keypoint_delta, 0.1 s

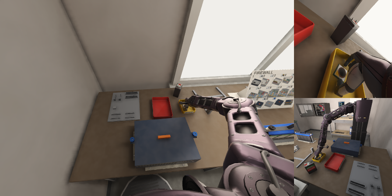R 309 656 498, 0 100 0, 25 0 97, 26, tips 12 13 91, 13 64 92, 5 37 53, -9 36 47, -18 35 43. Base. Head -12 48. Camera 662, 0 74 67, 100 0 0

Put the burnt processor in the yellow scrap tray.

R500500500499500495501500505t500498500i499505500m500500505r501498504l500499503 B500500500
